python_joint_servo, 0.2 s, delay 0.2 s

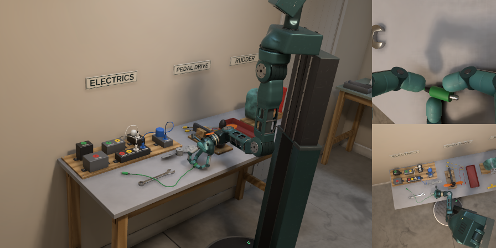R joints 74 -11 96 74 -87 85, 323 -168 808, 54 14 -83, -80 -21 -56, 24, tips 0 -20 136, 17 10 136, -17 10 136. Torso joints 728. Base. Camera 791 1428 1773, -23 -88 -41, -97 21 9
arm.servo_j([1.290, -0.199, 1.674, 1.291, -1.519, 1.486])
arm.gripper.move(0.024)
arm.move_thumb(0.000, -0.020, 0.136)
arm.move_index(0.017, 0.010, 0.136)
arm.move_middle(-0.017, 0.010, 0.136)
torso.move(0.728)
base.move(0.000, 0.000, 0.000)

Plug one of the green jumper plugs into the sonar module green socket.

arm.servo_j([1.290, -0.203, 1.696, 1.290, -1.525, 1.504])
